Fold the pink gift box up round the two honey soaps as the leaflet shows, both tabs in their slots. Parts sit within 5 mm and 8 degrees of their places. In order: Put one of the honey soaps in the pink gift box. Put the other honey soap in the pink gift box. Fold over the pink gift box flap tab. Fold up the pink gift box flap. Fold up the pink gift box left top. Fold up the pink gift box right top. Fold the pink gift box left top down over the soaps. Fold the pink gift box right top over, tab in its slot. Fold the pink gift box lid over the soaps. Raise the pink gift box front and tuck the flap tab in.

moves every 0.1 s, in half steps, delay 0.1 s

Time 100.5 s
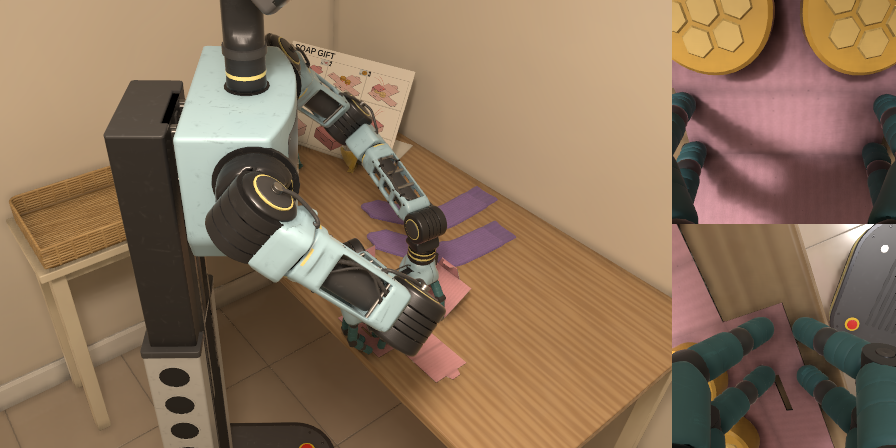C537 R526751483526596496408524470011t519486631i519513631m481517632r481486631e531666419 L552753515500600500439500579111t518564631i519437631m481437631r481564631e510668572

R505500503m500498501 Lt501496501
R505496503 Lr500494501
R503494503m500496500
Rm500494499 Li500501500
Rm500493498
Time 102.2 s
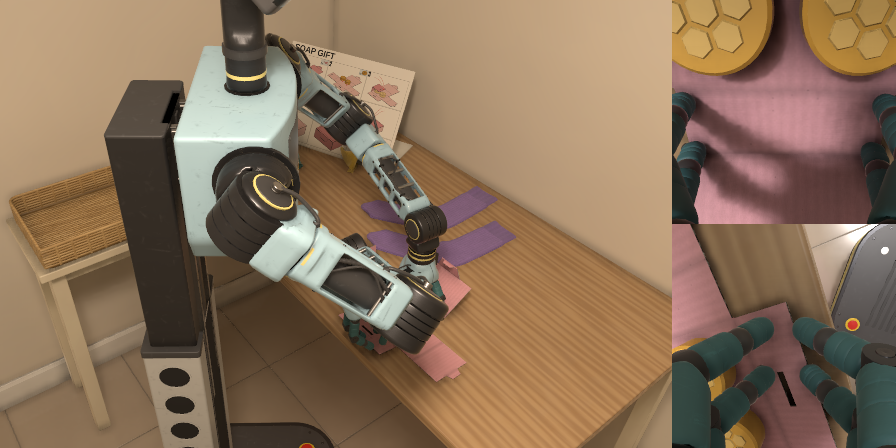C537 R526748484526596495408524470011t519486631i519513631m481519632r481486631e532665419 L552752515500600500439500579111t518563631i519437631m481437631r481563632e510668572

R510484509m500481493 Lt500496501
R512482509m500480492 Li500502501m500502501
R514484511m500479492
R514486511e509488506 Lt501496501r500494501
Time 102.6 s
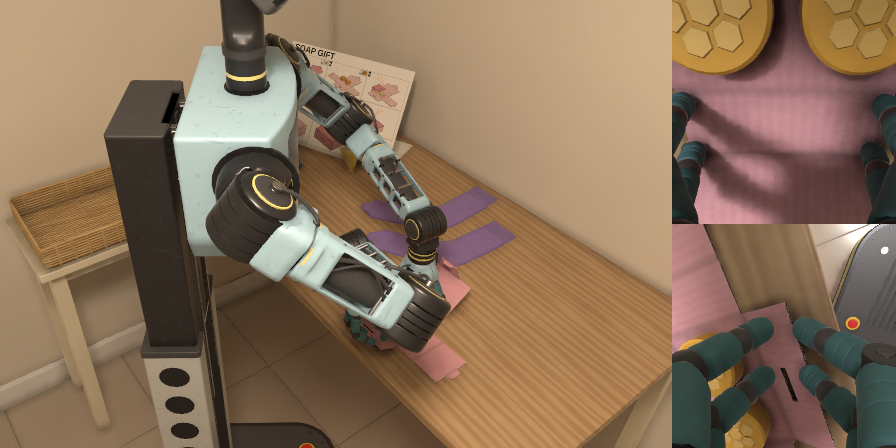C537 R527745484526596496408524470011t519486631i519513631m481517632r481486631e532664419 L552752515500600500439500579111t518563631i519437631m481437631r481563632e510668572

R505484503t500491500i500509500m500489494r500492500
R490478490m500491494
R495478468502510500500t500501500i500499500m500486494r500501500
R517484444507522504500m500501502
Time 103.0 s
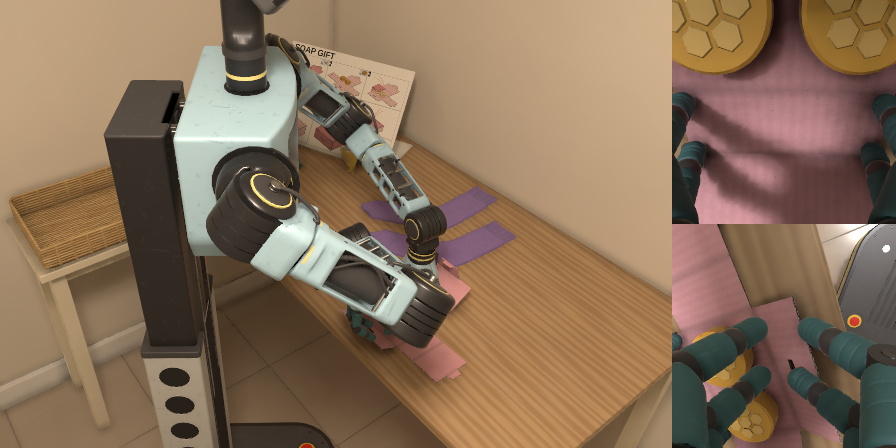C537 R527741484527596496408524470024t519479631i519520631m481507626r481480631e534662417 L552753515500600500439500579111t519563631i519437631m481437631r481563631e510668572

R545494430513542507500m500506505 Lt500496501
R560498428518562510500m500509505
R563500432521576515500i500499500m500507503
R563500439525584516500 Li500502500m500502500
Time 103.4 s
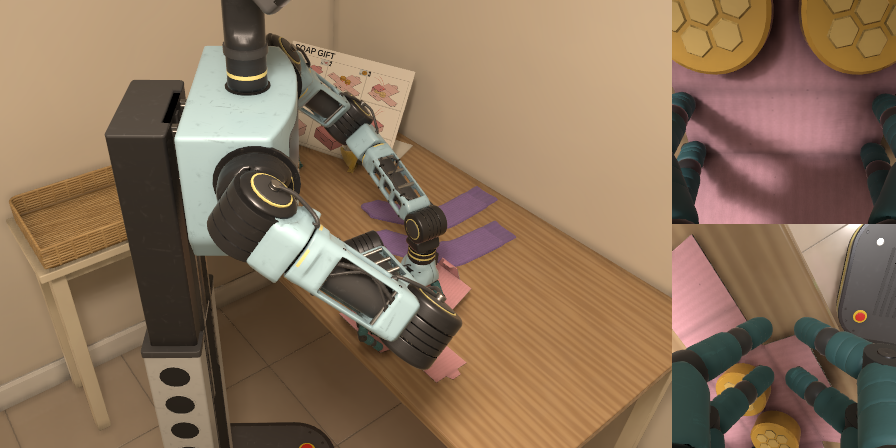C537 R534740473521598497402521498012t519486631i519514631m481511630r481486631e532660402 L552753515500600500439500579111t519563631i519436631m481436631r481563631e510668572

R566502447525586516500e476494427
R570502455525586514500e477494439
R574504466525586516500e479496456
R580504475525586516500e481502469 Li500502501m500502501
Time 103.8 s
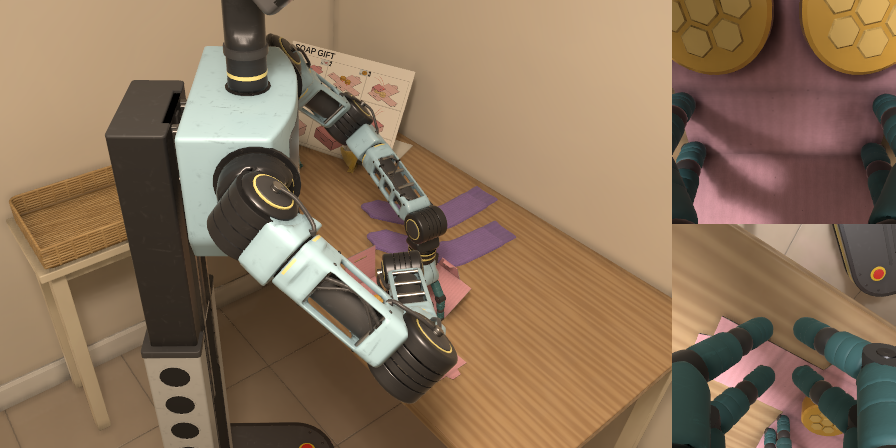C537 R545740465511599504413508549012t519486631i519514631m481513631r481486631e528660390 L552753515500600500439500579111t519563631i519437631m481437631r481563631e510668572

R581504488525586516500e485506484
R582506498525586514500e490512498
R585510507524576514500e499514514
R591516515520560511500 Lr500494502
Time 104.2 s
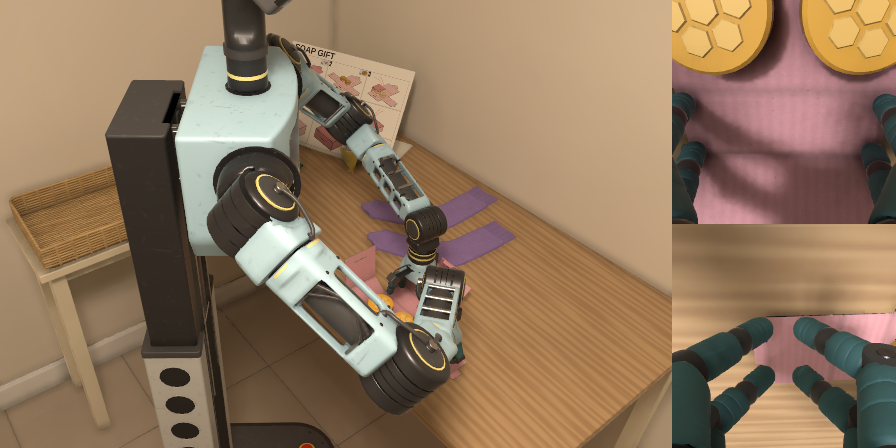C537 R557741463506599513443493582012t519486631i519514631m481514631r481486631e527660389 L552753515500600500439500579111t519563631i519437631m481437631r481563631e510668572

R580526516513540505500
R558538513
R531544507 Lt500495502
R512538503 Li500503501m500503501
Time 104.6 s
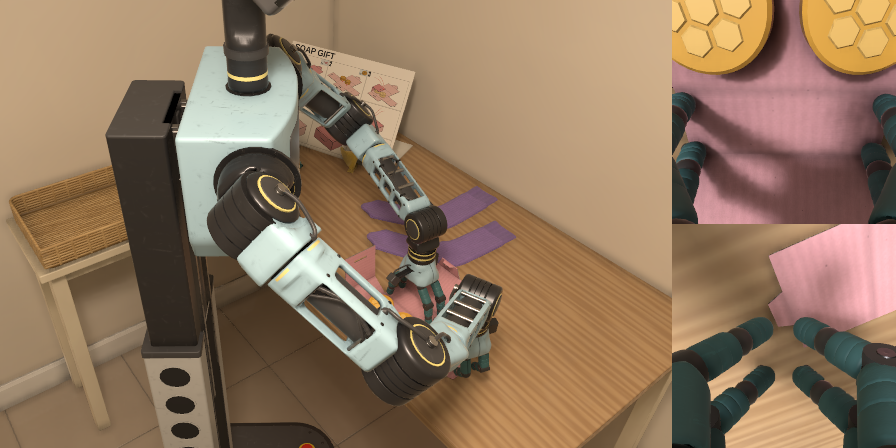C537 R571745465506598520470482594012t519486631i519514631m481514631r481486631e528663395 L552753515500600500439500579111t519563631i519437631m481437631r481563631e510668572

R503528503
R500518502 Lr500494503
R500512502500500500500 Li500503502
hold
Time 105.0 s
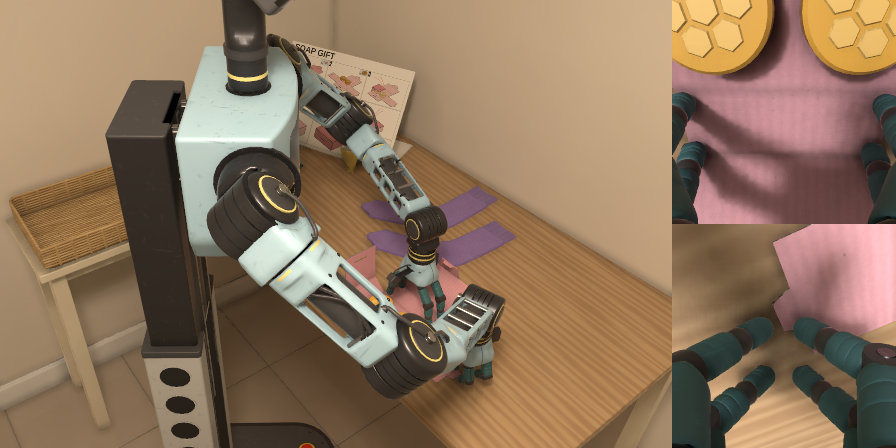C537 R573751466507598520470482594012t519486631i519514631m481514631r481486631e528665399 L552753515500600500439500579111t519563631i519437631m481437631r481563631e510668572

hold
L496514501r500494502
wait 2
R494504509490500498500 L496512501i500503501
R490504516483500494500 Lm500502502
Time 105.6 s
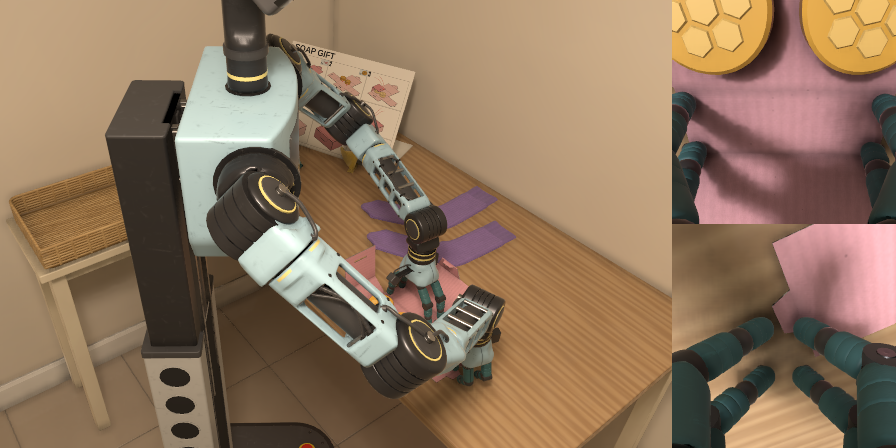C537 R573751466507598520471482594011t519486631i519514631m481514631r481486631e528666399 L552752515500600500439500579110t519563631i519437632m481437631r481563632e510668572

R485504521481500494500 Lr500494501
R485504521485500494500 Li500503500
R488502518487500495500
R491502512487500495500 Lt500496501
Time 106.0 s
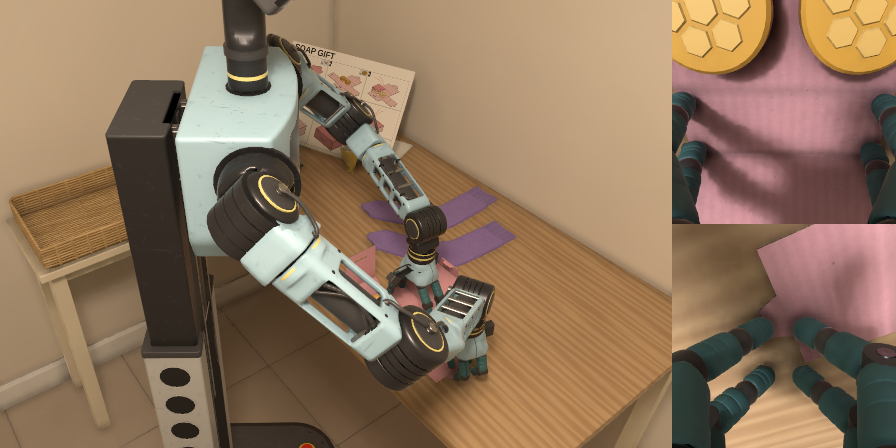C537 R571751468510599510470493595013t519485631i519514631m481514631r481486631e529666404 L551752515500600500439500579110t519563631i519437631m481436632r481563631e510668572

Rt500503500 Lm500503500
R495502505494500499500t500503500i500499500m500499500r500502500
Rt500506498i500495499m500494498r500507498 Lm500503500
Rt500508497i500493498m500492497r500509497
